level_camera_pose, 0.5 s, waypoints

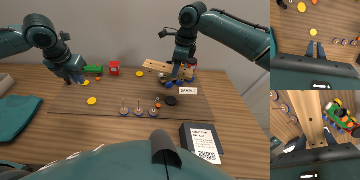R 172 337 410, 1 100 1, 37 -1 93, 59. L -218 334 344, 4 98 21, 98 0 -18, 13. Base. Head 10 49. Camera 529, 0 75 66, 100 0 0
R543584352501600501537499593059 L446583336504598521598500482013 B500500500 E500500

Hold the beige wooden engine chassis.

R533586346509584553525446581049 L446583336504598521598500482000 E499500
